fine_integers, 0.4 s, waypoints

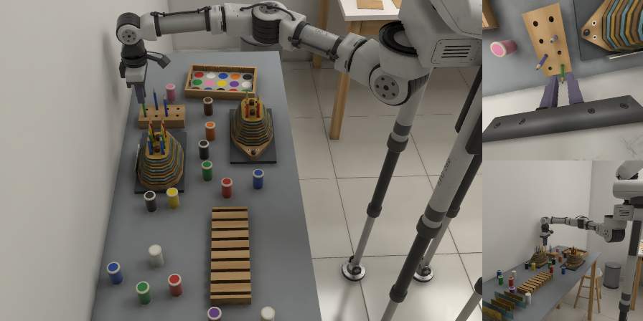R 882 -235 112, 0 0 -100, 0 100 0, 17. Base. Camera 642 919 1032, -3 -69 -72, -100 4 0
88188,-23526,11197,53,31392,-40,1729,0,0,0

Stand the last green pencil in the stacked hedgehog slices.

88181,-23494,9209,56,31384,-50,629,-3,-17,-1
